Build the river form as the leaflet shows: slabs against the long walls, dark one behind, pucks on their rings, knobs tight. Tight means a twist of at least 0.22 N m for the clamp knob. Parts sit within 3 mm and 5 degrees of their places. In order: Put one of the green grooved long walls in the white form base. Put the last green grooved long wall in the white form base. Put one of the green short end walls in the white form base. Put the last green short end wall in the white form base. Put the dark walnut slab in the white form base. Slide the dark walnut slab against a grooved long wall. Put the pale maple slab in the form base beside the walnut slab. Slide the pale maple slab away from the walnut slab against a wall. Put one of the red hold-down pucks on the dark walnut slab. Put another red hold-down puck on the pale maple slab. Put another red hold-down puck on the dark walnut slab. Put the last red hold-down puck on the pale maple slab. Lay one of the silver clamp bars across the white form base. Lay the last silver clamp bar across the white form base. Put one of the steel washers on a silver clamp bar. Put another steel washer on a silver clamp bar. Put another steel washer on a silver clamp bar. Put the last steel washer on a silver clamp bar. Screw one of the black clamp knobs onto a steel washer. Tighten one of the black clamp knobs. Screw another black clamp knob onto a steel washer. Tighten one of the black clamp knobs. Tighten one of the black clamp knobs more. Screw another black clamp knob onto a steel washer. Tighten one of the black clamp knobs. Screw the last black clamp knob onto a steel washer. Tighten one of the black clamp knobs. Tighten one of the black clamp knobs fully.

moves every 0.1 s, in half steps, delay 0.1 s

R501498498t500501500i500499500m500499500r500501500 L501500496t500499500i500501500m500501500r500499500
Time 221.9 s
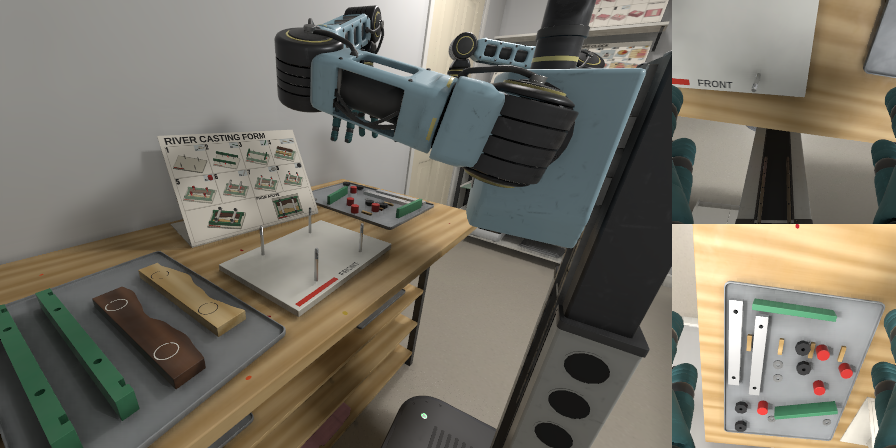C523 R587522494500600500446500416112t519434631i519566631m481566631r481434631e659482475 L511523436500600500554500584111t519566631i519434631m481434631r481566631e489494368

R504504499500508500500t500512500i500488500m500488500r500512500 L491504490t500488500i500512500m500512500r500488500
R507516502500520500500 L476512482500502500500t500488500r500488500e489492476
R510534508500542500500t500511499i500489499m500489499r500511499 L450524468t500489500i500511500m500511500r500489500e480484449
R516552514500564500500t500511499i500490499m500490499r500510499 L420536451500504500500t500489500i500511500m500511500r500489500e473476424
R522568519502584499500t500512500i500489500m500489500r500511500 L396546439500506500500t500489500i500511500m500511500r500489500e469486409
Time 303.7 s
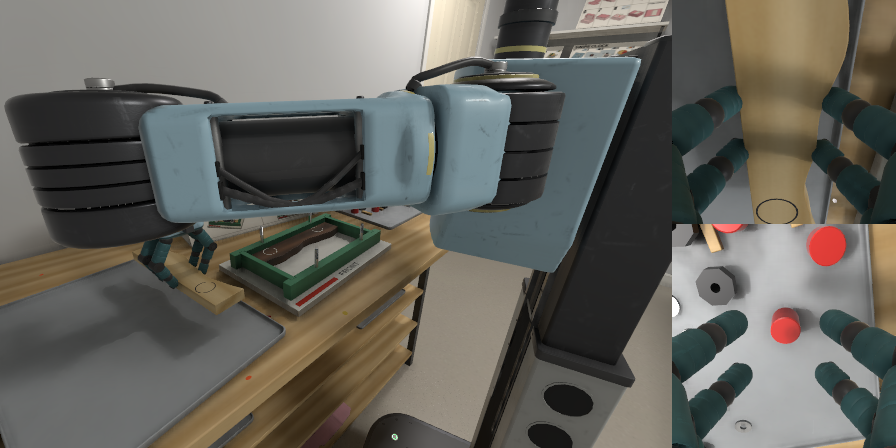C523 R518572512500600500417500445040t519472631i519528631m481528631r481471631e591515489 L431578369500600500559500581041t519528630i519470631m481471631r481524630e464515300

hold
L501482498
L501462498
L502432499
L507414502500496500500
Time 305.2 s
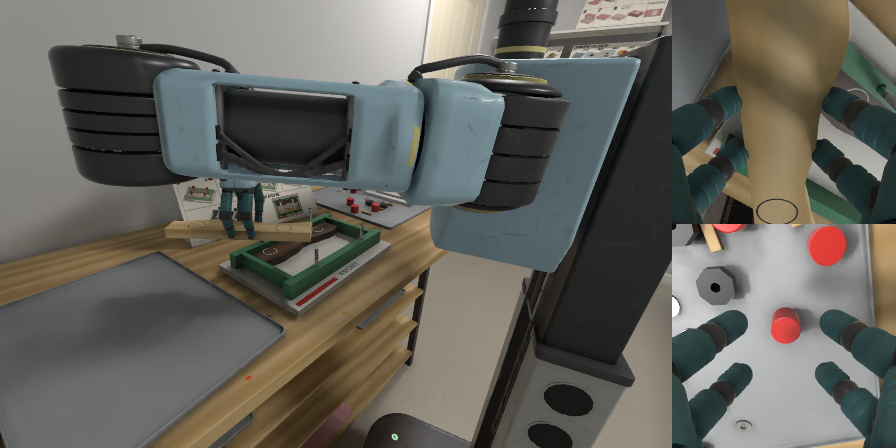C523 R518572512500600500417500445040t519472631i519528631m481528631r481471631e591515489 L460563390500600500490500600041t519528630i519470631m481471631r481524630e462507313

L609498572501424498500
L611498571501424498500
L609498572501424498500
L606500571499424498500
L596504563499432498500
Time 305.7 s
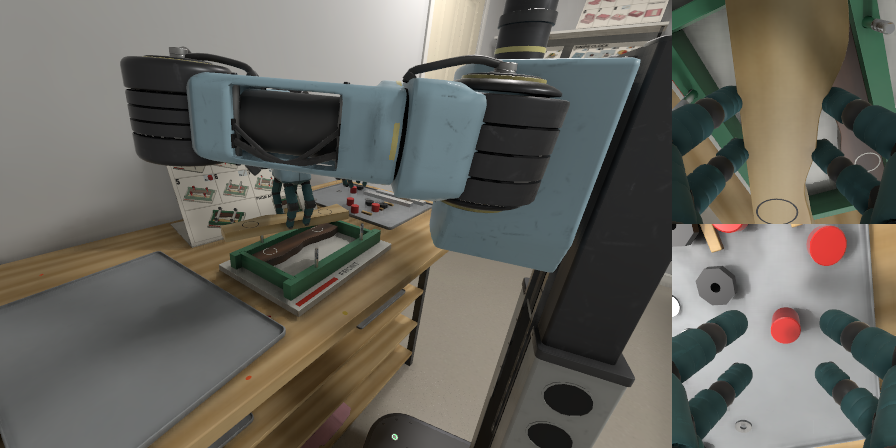C523 R518572512500600500417500445040t519472631i519528631m481528631r481471631e591515489 L482563405501600500442500581041t519528630i519470631m481471631r481524630e464507330

L583512552499442498500
L558534536502460499500
L534554520502476499500
L516564506
L506558500e502520508
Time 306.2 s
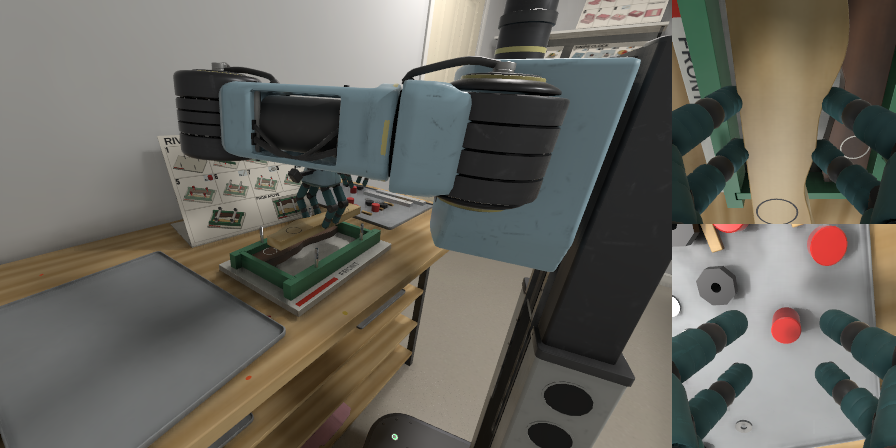C523 R518572512500600500417500445040t519472631i519528631m481528631r481471631e591515489 L493570413501600500422501562041t519528630i519470631m481471631r481524630e467510340

Re496496501 L503540497
hold
hold
hold
hold
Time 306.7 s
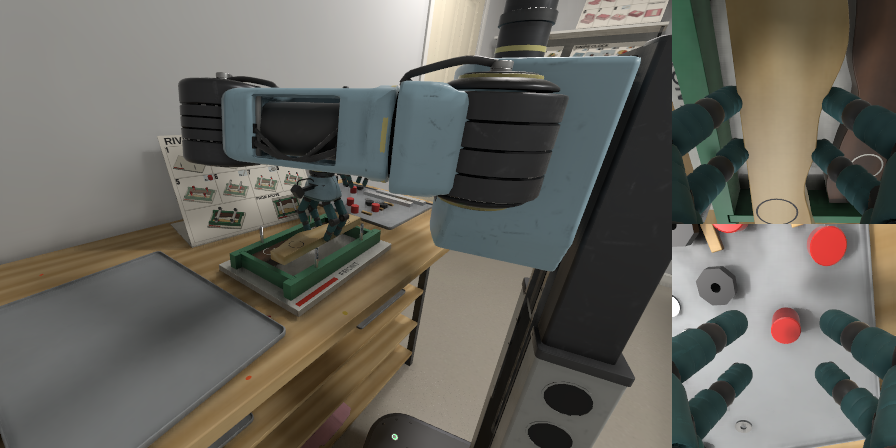C523 R518572512500600500417500445040t519472631i519528631m481528631r481471631e591515489 L493575413501600500421501562041t519528630i519470631m481471631r481524630e468511340

L499506496
L499514496
L499518496
L499518496
L499516498
L501514498
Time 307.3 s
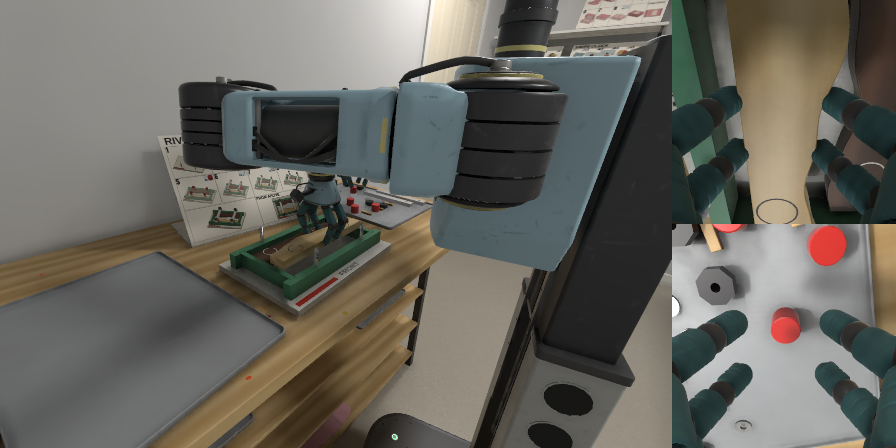C523 R518572512500600500417500445040t519472631i519528631m481528631r481471631e591515489 L493578412501600500421501562041t519528630i519470631m481471631r481524630e468513340

L501508498
hold
hold
Lt500470488i500549472m500548472r500454472
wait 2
L501508498
L501520498
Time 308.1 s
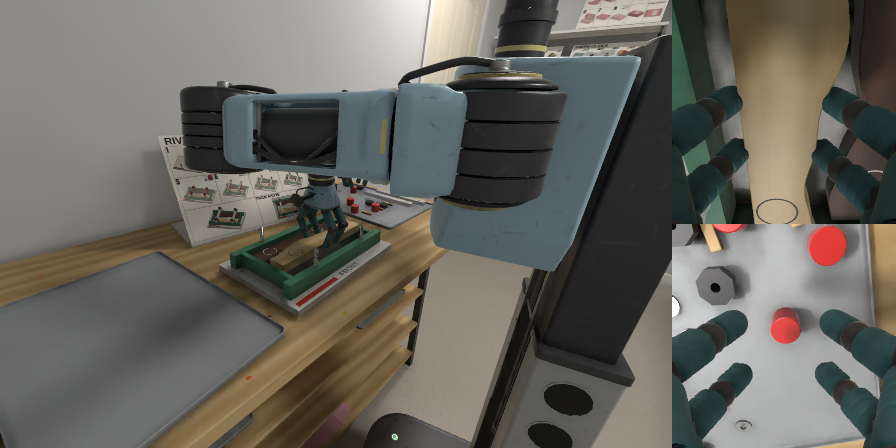C523 R518572512500600500417500445040t519472631i519528631m481528631r481471631e591515489 L493580412501600500422501562041t519528630i519470630m481471631r481524630e468513340

L501530498
L501534498
L501528496
L501522496
hold
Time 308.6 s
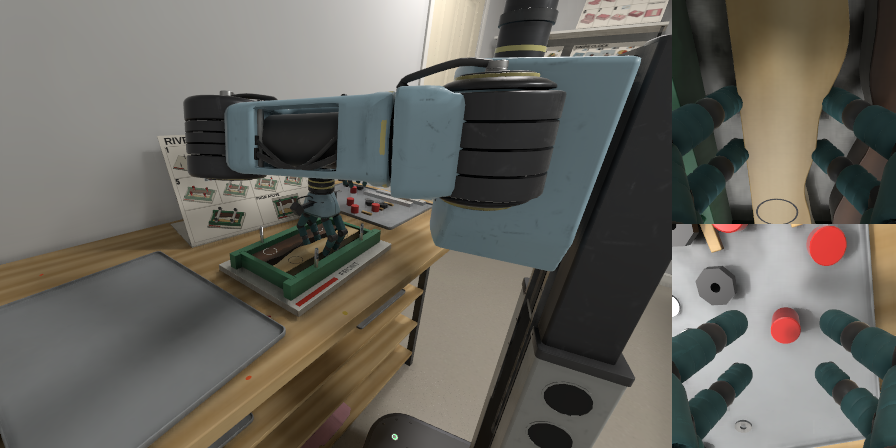C523 R518572512500600500417500445040t519472631i519528631m481528631r481471631e591515489 L493586412501600500422501562041t519528630i519470631m481471631r481524630e468516341

L499506498
hold
hold
hold
L501502498t500484496i500528491m500528491r500474490
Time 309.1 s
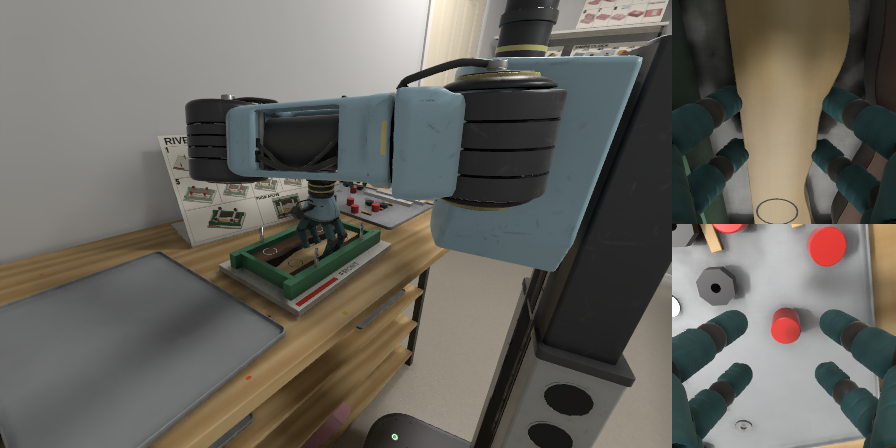C523 R518572512500600500417500445040t519472631i519528631m481528631r481471631e591515489 L493587412501600500421501562042t519528630i519470631m481470631r481525630e468517341

Lt500501500i500501500m500501500r500501500
Lt500502500i500498500m500498500r500502500
Lt500504500i500496500m500496500r500504500
Lt500505500i500495500m500495500r500509500
Lt500506501i500494500m500495500r500510500
Lt500503501i500498500m500497500r500506500
hold
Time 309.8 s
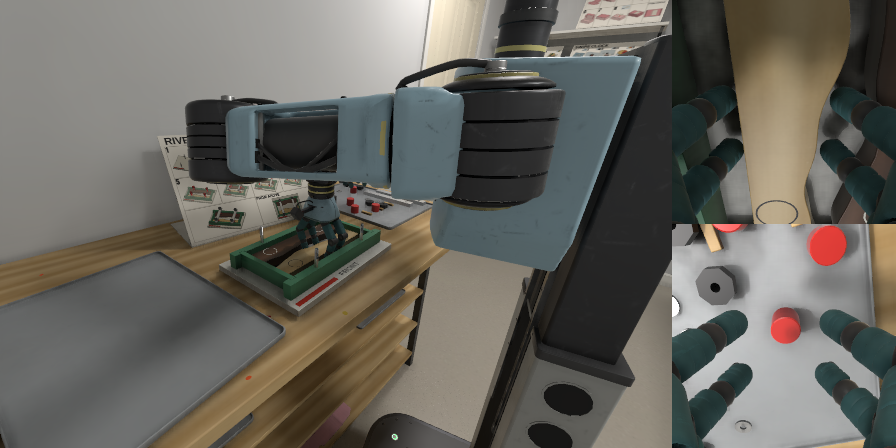C523 R518572512500600500417500445040t519472631i519528631m481528631r481471631e591515489 L493587412501600500422501562056t519536630i519464631m481465631r481535631e468517341

hold
hold
L501496498496500493500
L503490495486500481500
L507486494477500469500
L508484492471500460500
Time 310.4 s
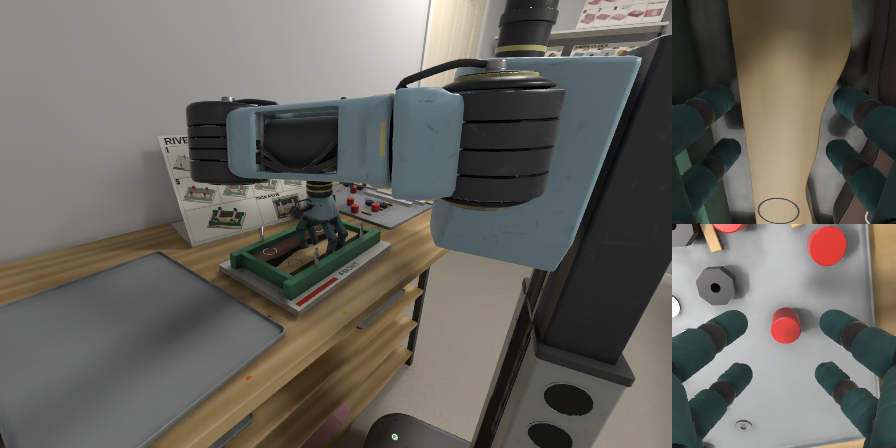C523 R518572512500600500417500445040t519472631i519528631m481528631r481471631e591515489 L493586412509599495422510562055t519536631i519464631m481464631r481536631e469518342

L512486491468500459500
L513486488468500457500
L519488485474500464500
L524492481
L525494479
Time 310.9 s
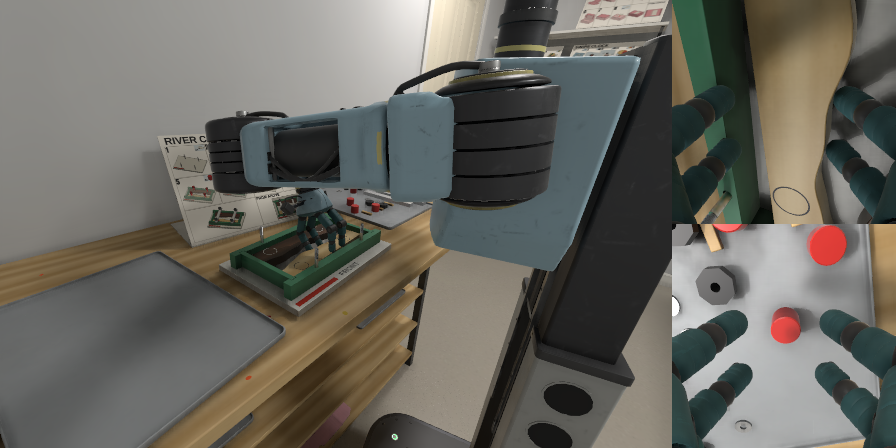C523 R518572512500600500417500445040t519472631i519528631m481528631r481471631e591515489 L496584410534591476429542556056t519536631i519464631m481464631r481536631e472522347

L522498482
L513498486
hold
L503500495
hold
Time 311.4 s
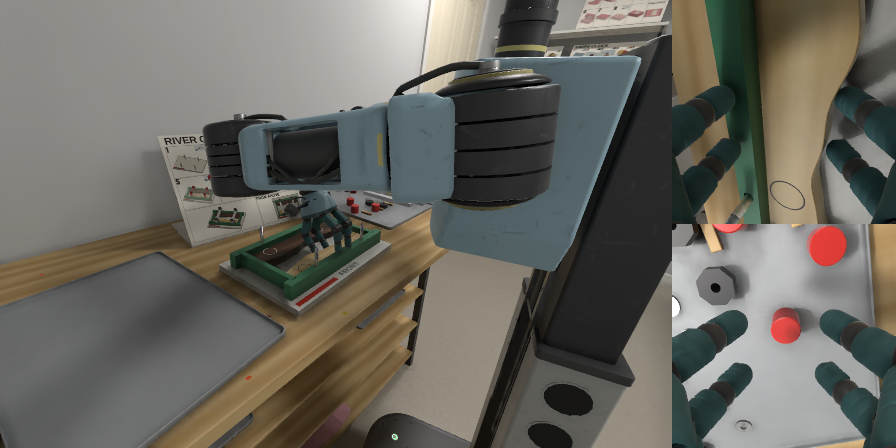C523 R518572512500600500417500445040t519472631i519528631m481528631r481471631e591515489 L499584408535590475429543556056t519537631i519464631m481464631r481536631e471522346

Lt500499500
Lt500499501
hold
L505498495
Lt500498500
Lt500497500
L505500495
Lt500498499i500502500m500502500r500498500
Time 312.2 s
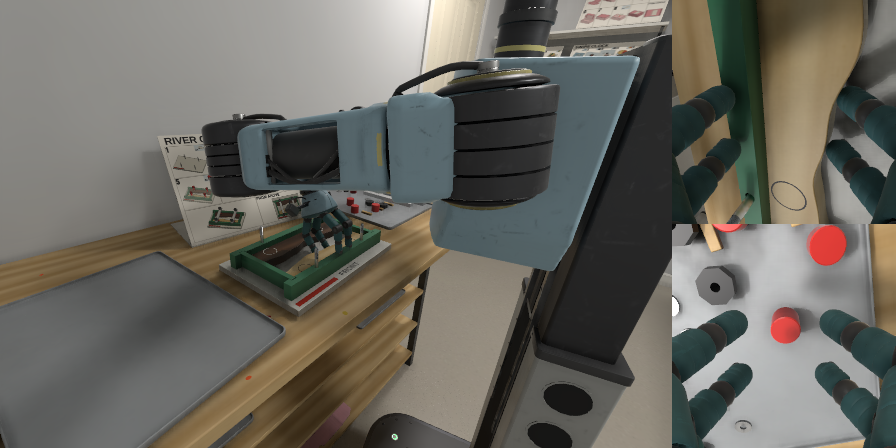C523 R518572512500600500417500445040t519472631i519528631m481528631r481471631e591515489 L499584407535590475429543556058t519538631i519464631m481464631r481536631e471522346

Lt500495499i500507500m500508500r500493500
Lt500491499i500513499m500513499r500487499
Lt500490499i500513498m500513498r500486498
R501504496 L503492495t500495499i500503499m500503499r500493499
R503516495 L501482498t500498500i500498501m500497501r500496500
R503536495 L501464498501500502500t500499500i500496501m500495501r500499500
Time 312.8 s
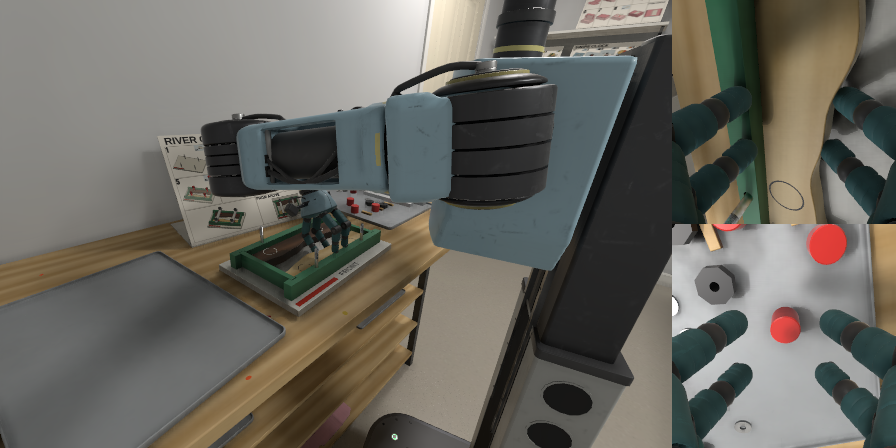C523 R518573512500600500417500445040t519472631i519528631m481528631r481471631e592515489 L499583408535590475429543556047t519536631i519473630m481474630r481532631e471521345

R503558495 L501446498504500505500t500499500i500495501m500494501
R503570497 L503436497513500517500t500500501i500496500r500501500
R501572498 L503438495523500531500i500493500m500493500r500504500
R501560498 L503444495532500543500
R499542496 L505450495536500550500
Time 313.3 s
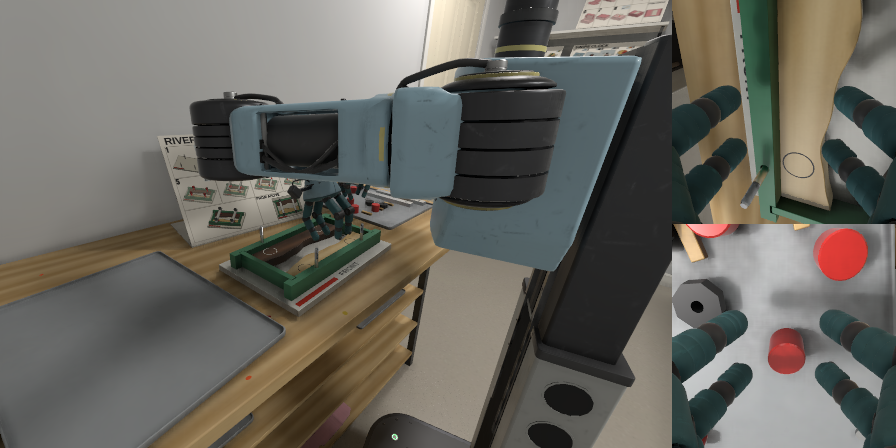C523 R518586512500600500417500445040t519472631i519528631m481528631r481471631e590518489 L499572408522596485424526560055t519537632i519465631m481466631r481534631e468513342

R501526496t500505500i500495500m500495500r500504500 L504452491533500545500t500499499
R501514498 L498456486523500531500
Ri500495500m500495500r500504500 L483460467513500517500
Rt500504500i500495500m500495500r500504500 L461468440
Rt500504500r500504500 L441474412
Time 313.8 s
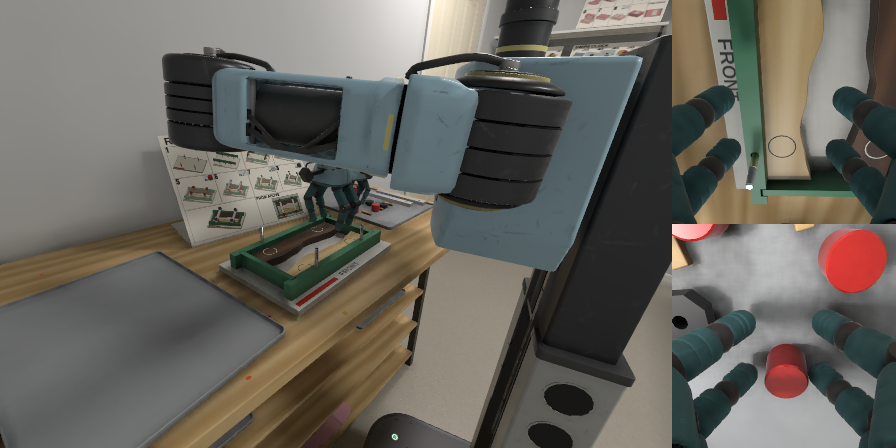C523 R518589512500600500417500445029t519477631i519523631m481523631r481476631e590519488 L496564404500600500421500562055t519536631i519464631m481464631r481536631e465505334

Rr500504500 L429476393
Rt500502499i500496499m500495499r500504499 L423478384498500501500
Rt500506498i500489496m500488496r500510497 L422478380
R501494498t500510497i500483494m500482494r500516495 L422478380
R501488498t500508497i500487495m500485494r500515495 L419478379
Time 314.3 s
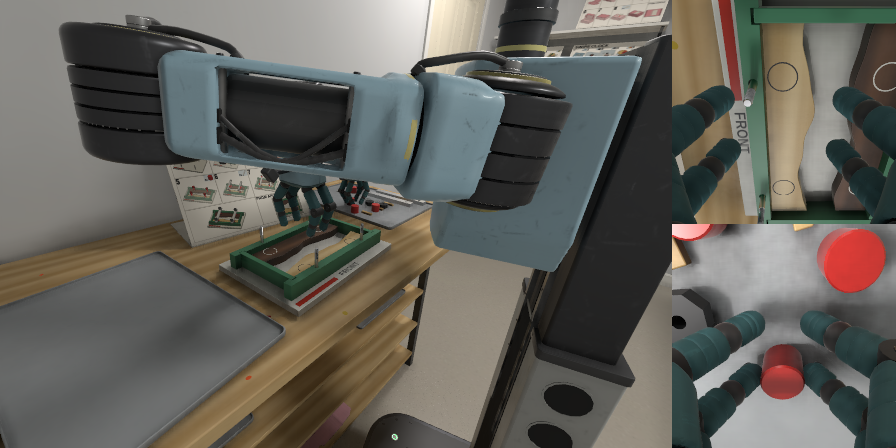C523 R518589512500600500417500445010t519485629i519512628m481518630r481479630e590519488 L482560383500600501421499562055t519536631i519464631m481464631r481536631e463504308

R501472498t500495502i500508503m500502501r500501501 L419478379
R501454498i500513505m500503501 L419478379
R501442498r500502501 L421480378
R501440498t500497501 L422480380
R501452498 L431482392
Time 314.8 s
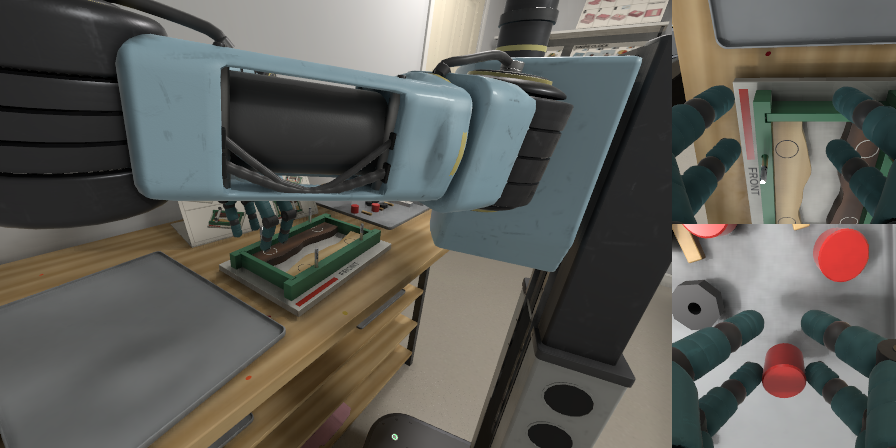C523 R518583512500600500417500445021t519481631i519518631m481521632r481479632e591517489 L467556362500600501421500562055t519536631i519464631m481464631r481536631e468505287

L443484414
R501486498r500502499 L463490442
Rm500498499 L479494468
Rr500502499 L492498486
hold
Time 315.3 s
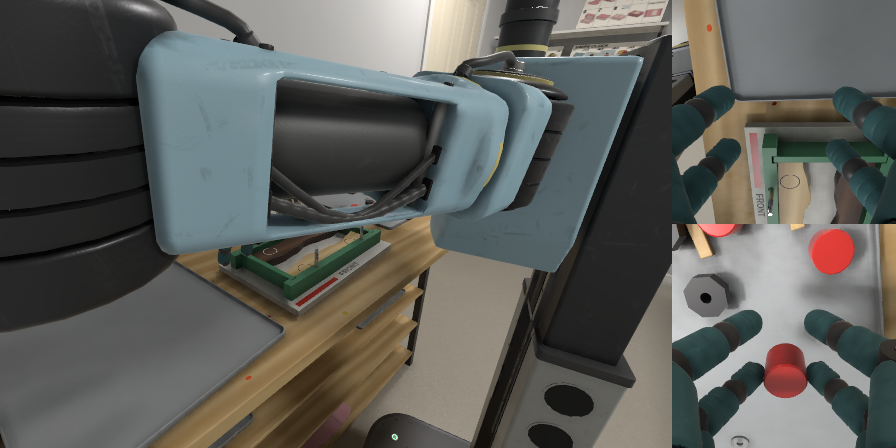C523 R518578511500600500417500445023t519480631i519519631m481522631r481480631e591516489 L458553348500600500421500562055t519536631i519464631m481464631r481536631e475506274

hold
Rm500497499
hold
Rm500497500
hold
Rm500497500
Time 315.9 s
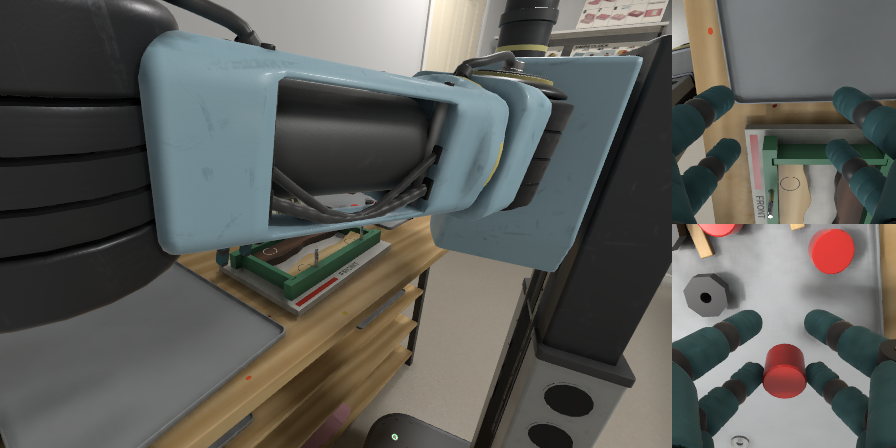C523 R518578511500600500417500445023t519480631i519520631m481521631r481479631e591516489 L458553348500600500421500562055t519536631i519464631m481464631r481536631e475506274

L502500499
Rr500503499
Rm500497499
Rm500496499
hold
R499498496
R493492483
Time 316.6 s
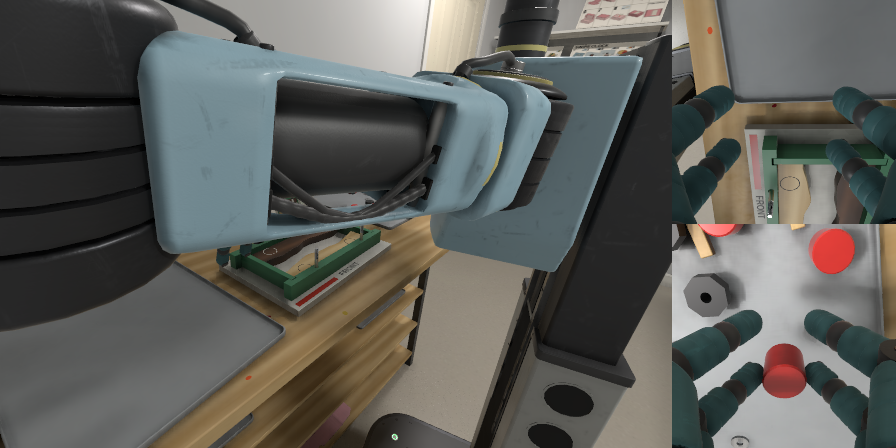C523 R518578511500600500417500445023t519480631i519520631m481521631r481479631e591516489 L458554348500600500421500562055t519536631i519464631m481464631r481536631e475506274

R484486463
R471476431500498500500
R457466402
R447460382500496500500m500496498e462500504
R442456373r500504499e447498504
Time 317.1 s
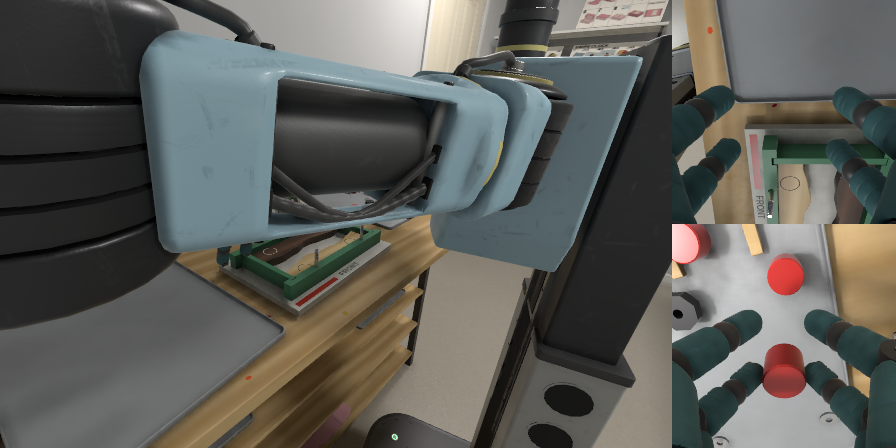C523 R512573498500600501417500444023t519480631i519520631m481520631r481479631e588516489 L458554348500600500421500562055t519536631i519464631m481464631r481536631e475506274

R441454369
R441454369498498501500m500496499
R441458367498496501500
R441460367
R440468365
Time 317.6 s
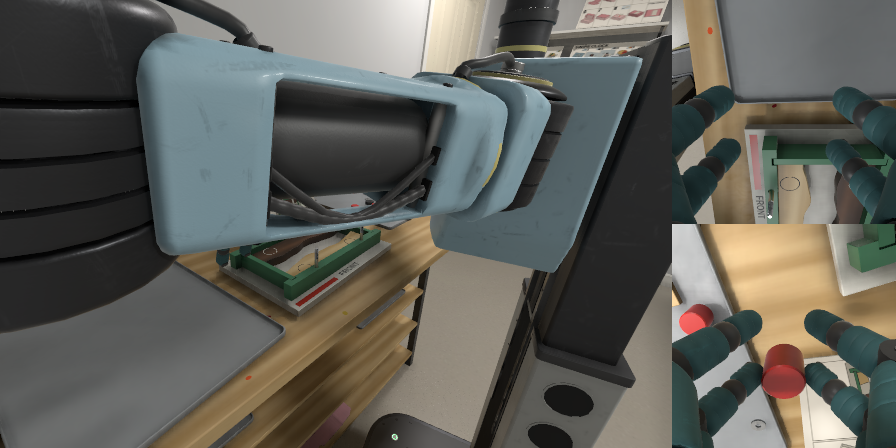C523 R500565473500600501418500442023t519480631i519520631m481520631r481479631e574517489 L458554348500600500421500562055t519536631i519464631m481464631r481536631e475506274

R440476363498498501500e399504480
R438486364498498501500e393502471
R440492363498496501500r500505499
R440496363
R440498363m500496500
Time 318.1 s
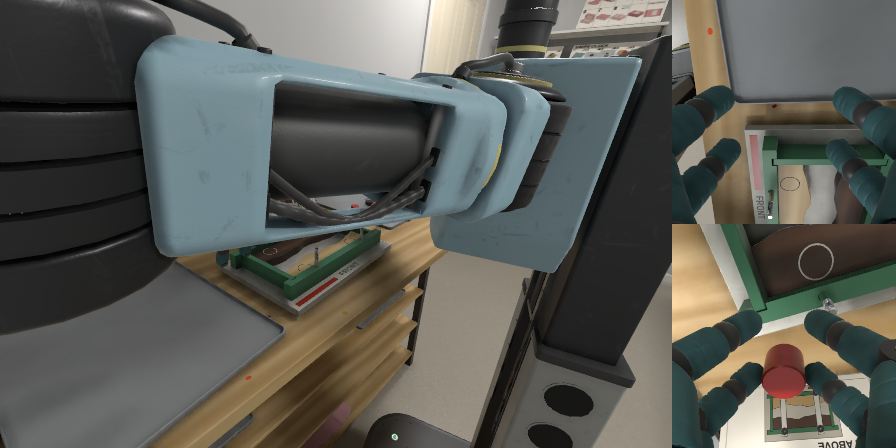C523 R487562446500600500419501441023t519480631i519520631m481520631r481480631e553518483 L458554348500600500421500562055t519536631i519464631m481464631r481536631e475506274

R438500364500496500500
R438500364
R439500361499496502500
R440498363e407496409
R444500370499498502500e416494405
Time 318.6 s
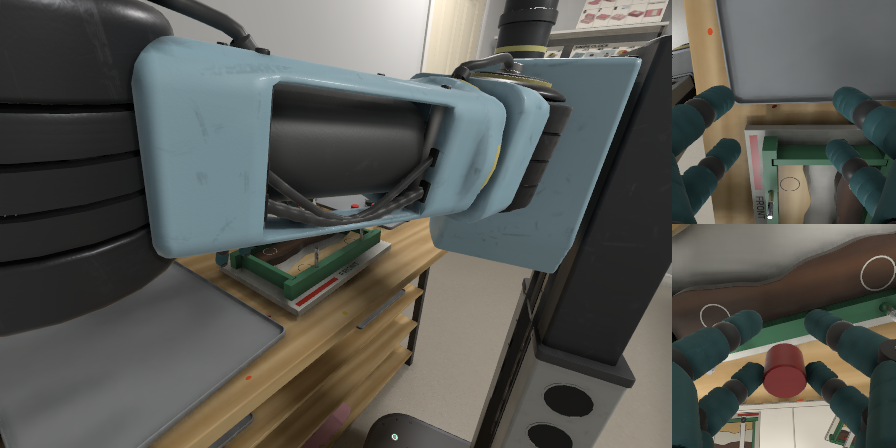C523 R474562419501600500421501439023t519480631i519520631m481521632r481480631e532519468 L458554348500600500421500562055t519536631i519464631m481464631r481536631e475506274

R449506383499498502500m500495498e430494409
R462526413
R476548444499498502500
R489560474 L502498501
R498558492r500505498
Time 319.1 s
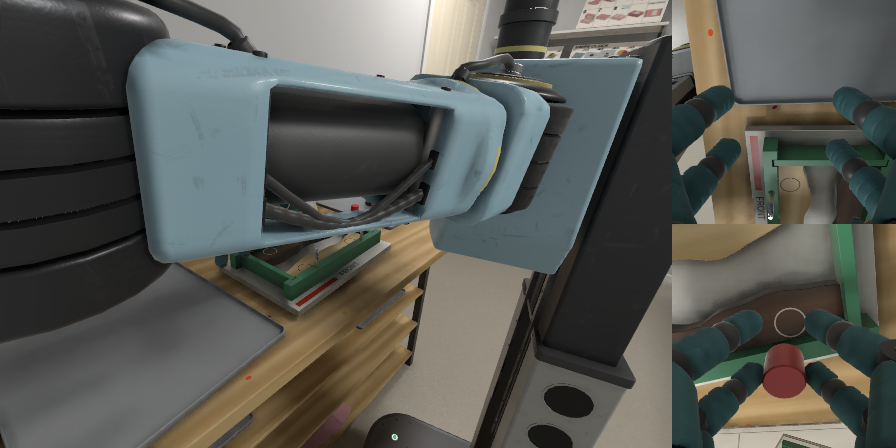C523 R467566402501600501421501438023t519480631i519520631m481520631r481480631e522519455 L458554348500600500421500562055t519536631i519464631m481464631r481536631e475506274

R500542500
hold
hold
hold
hold
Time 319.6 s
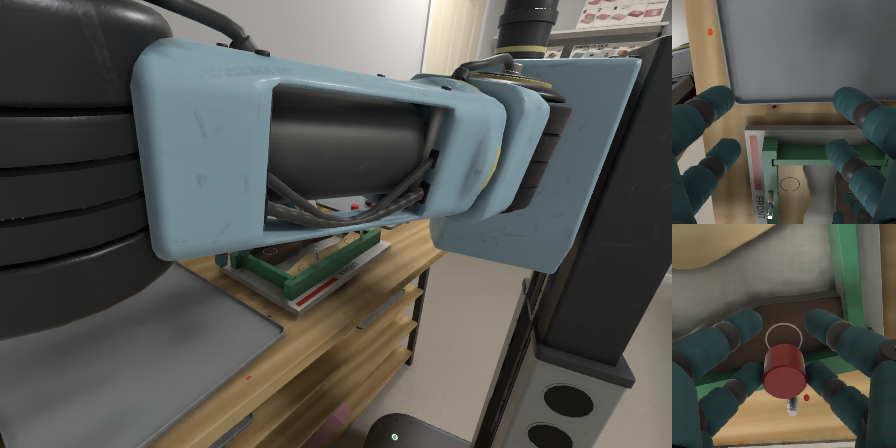C523 R466573401500600500421500438023t519480631i519520631m481520631r481480631e522522454 L458554348500600500421500562055t519536631i519464631m481464631r481536631e475506274

hold
Rm500495498
hold
R505498503r500504499
Rm500494499
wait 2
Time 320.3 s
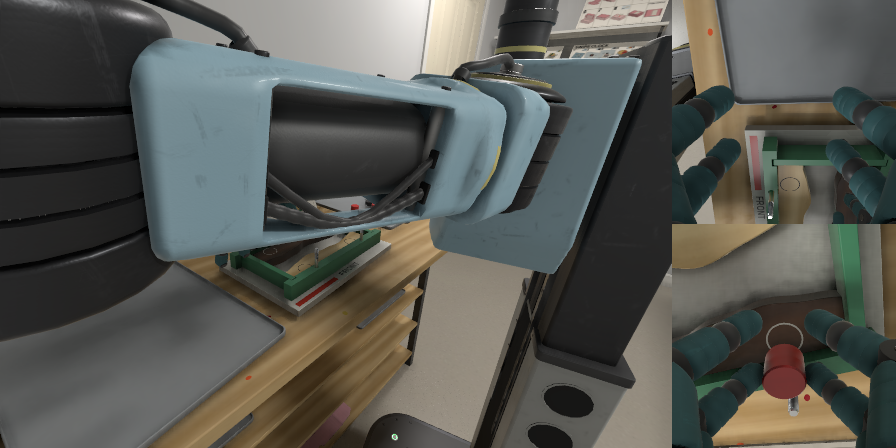C523 R467573402500600500421500438023t519480631i519520631m481520631r481480631e523523454 L458554348500600500421500562055t519536631i519464631m481464631r481536631e475506274

Rr500505499
hold
hold
R501512502
R501524502m500495499
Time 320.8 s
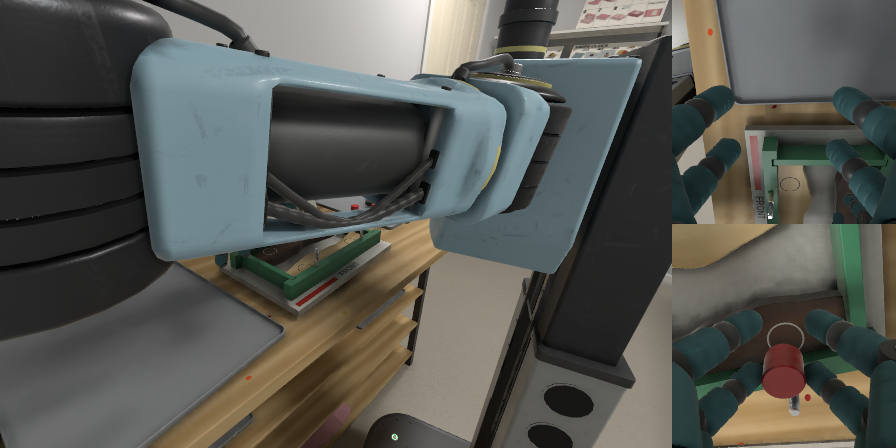C523 R467573402500600500421500438023t519480631i519520631m481520631r481479631e523523454 L458554348500600500421500562055t519536631i519464631m481464631r481536631e475506274

R501536502
R501538502
R502534501
R504526501r500506499
hold
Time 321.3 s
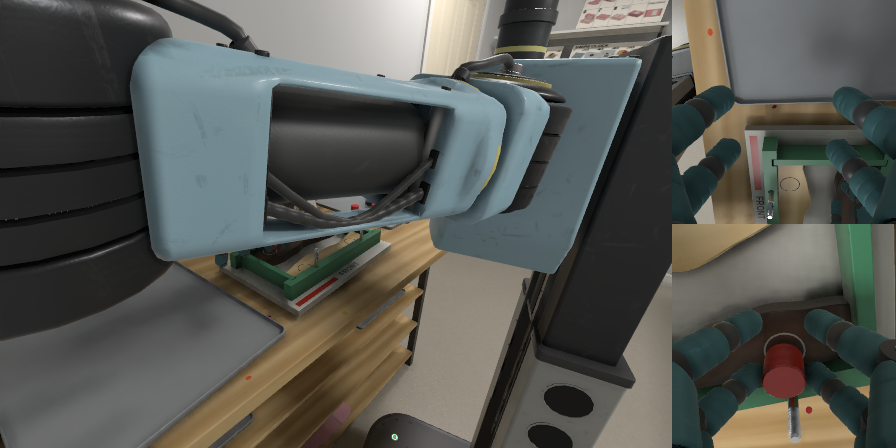C523 R466580402500600500421500438023t519480631i519520631m481520631r481480631e523526454 L458554348500600500421500562055t519536631i519464631m481464631r481536631e475506274

R502506501t500494500i500506500m500501498r500500499
Rt500493500i500508500m500504499r500497499
Rm500505499r500496499
Ri500503500m500505500r500495500
Ri500501500
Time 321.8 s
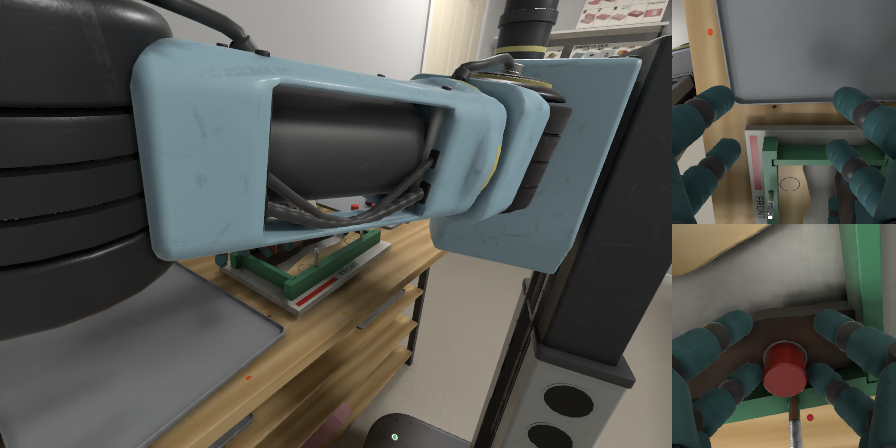C523 R466581402500600500421500438037t519473631i519527631m481524630r481477630e523526454 L458554348500600500421500562055t519536631i519464631m481464631r481536631e475506274

Rm500502501r500497501
R502496501
R502486501
R502468501
R502442501
